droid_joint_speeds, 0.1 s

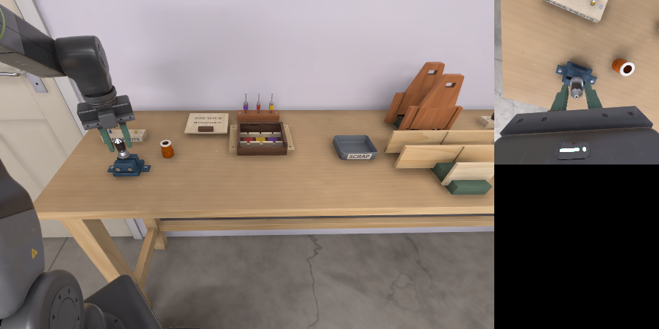R joints 27 30 94 0 57 170, 425 -261 949, 0 0 -100, -30 -95 0, 32. Torso joints 433. Base. Camera -192 -136 1362, 54 -51 -67, -68 -73 1

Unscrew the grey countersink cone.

[0.00, 0.00, 0.00, 0.00, 0.00, 0.00, 0.90, 0.000, 0.000, 0.000, 0.00]
